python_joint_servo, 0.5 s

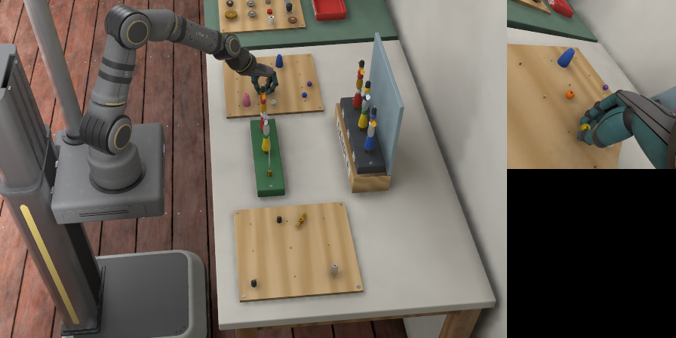R joints -56 25 -22 108 -26 18 51, 475 264 14, 0 0 -100, 99 17 0, 9, tips 13 27 105, 21 47 106, 6 50 106. Torso joints 491. Base. Camera 360 -1191 1286, 3 67 -74, 100 -8 -3
arm.servo_j([-0.980, 0.430, -0.392, 1.886, -0.452, 0.306, 0.897])
arm.gripper.move(0.009)
arm.move_thumb(0.013, 0.027, 0.105)
arm.move_index(0.021, 0.047, 0.106)
arm.move_middle(0.006, 0.050, 0.106)
torso.move(0.491)
base.move(0.000, 0.000, 0.000)

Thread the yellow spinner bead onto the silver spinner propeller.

arm.servo_j([-0.947, 0.296, -0.364, 1.872, -0.425, 0.445, 0.819])
arm.gripper.move(0.000)
arm.move_thumb(0.013, 0.032, 0.104)
arm.move_index(0.020, 0.046, 0.105)
arm.move_middle(0.006, 0.049, 0.105)
